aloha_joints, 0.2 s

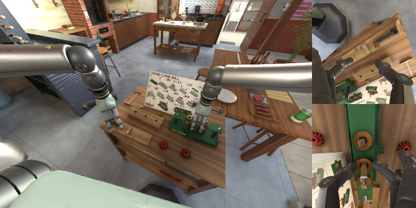R joints 112 24 -123 96 -65 16 -10, 556 -150 153, 1 -2 -100, -99 17 -1, 29, tips 0 -24 145, 23 77 145, 0 22 146, -23 79 145. L joints 135 61 -128 129 -79 17 12, 415 316 235, 1 0 -100, 77 64 1, 46, tips 0 32 145, 23 -98 133, 0 -31 147, -23 -99 132. Torso joints 749. Base. Camera 134 19 677, 68 15 -72, 22 -98 0
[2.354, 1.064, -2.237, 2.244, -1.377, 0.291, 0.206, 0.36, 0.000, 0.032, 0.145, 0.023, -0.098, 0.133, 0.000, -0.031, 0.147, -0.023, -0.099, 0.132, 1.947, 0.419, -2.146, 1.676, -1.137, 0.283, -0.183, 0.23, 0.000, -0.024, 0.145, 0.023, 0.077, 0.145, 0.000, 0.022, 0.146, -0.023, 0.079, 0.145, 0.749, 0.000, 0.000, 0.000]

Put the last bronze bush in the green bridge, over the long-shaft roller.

[2.355, 1.064, -2.237, 2.244, -1.377, 0.291, 0.206, 0.37, 0.000, 0.033, 0.145, 0.023, -0.102, 0.129, 0.000, -0.032, 0.146, -0.023, -0.102, 0.129, 1.938, 0.418, -2.147, 1.675, -1.132, 0.274, -0.182, 0.11, 0.000, -0.009, 0.140, 0.023, 0.077, 0.145, 0.000, 0.000, 0.138, -0.023, 0.079, 0.145, 0.749, 0.000, 0.000, 0.000]
